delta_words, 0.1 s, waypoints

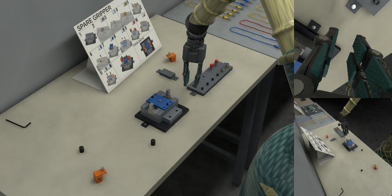R 177 1067 1431, -4 98 -21, 96 -2 -27, 26. Base. Camera 1164, 0 63 78, 100 0 0

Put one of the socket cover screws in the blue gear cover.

R right 38 down 11 away 26 tipnear 4 ccw 6 tipleft 2 close 1 B500500500
